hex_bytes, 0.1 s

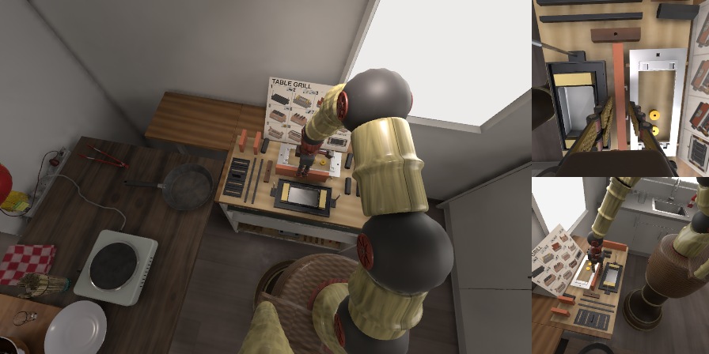R 162 957 464, 0 100 0, 18 0 98, 32. Base. Camera 1047, 0 91 41, 100 0 0

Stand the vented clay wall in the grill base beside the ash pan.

8078018337F67FF800FFA800800800
